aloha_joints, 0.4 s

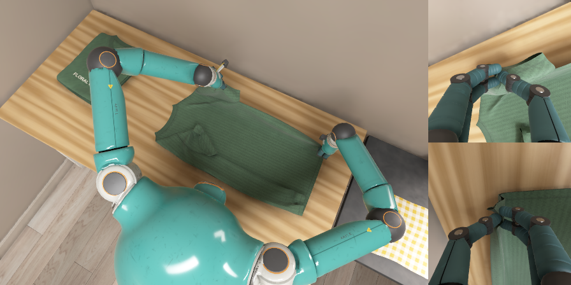R joints 87 66 -75 89 82 -72 -136, 579 -278 872, 19 -1 -98, -98 -1 -19, 0, tips 0 -6 143, 12 7 145, -12 7 144. L joints 126 66 -118 107 -110 47 -36, 605 216 973, 58 1 -82, -34 -91 -25, 0, tips 0 6 143, 12 -5 145, -12 -7 145. Torso joints 452. Base. Camera -10 -95 1958, 34 18 -92, 48 -88 0
[2.205, 1.154, -2.066, 1.866, -1.924, 0.814, -0.633, 0.00, 0.000, 0.006, 0.143, 0.012, -0.005, 0.145, -0.012, -0.007, 0.145, 1.524, 1.147, -1.316, 1.550, 1.436, -1.251, -2.373, 0.00, 0.000, -0.006, 0.143, 0.012, 0.007, 0.145, -0.012, 0.007, 0.144, 0.452, 0.000, 0.000, 0.000]

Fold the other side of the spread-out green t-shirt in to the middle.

[2.254, 1.230, -2.056, 2.009, -1.945, 0.880, -0.581, 0.00, 0.000, -0.014, 0.131, 0.012, 0.010, 0.137, -0.012, 0.010, 0.137, 1.505, 1.209, -1.310, 1.669, 1.381, -1.213, -2.299, 0.00, 0.000, 0.014, 0.131, 0.012, -0.010, 0.137, -0.012, -0.009, 0.136, 0.452, 0.000, 0.000, 0.000]
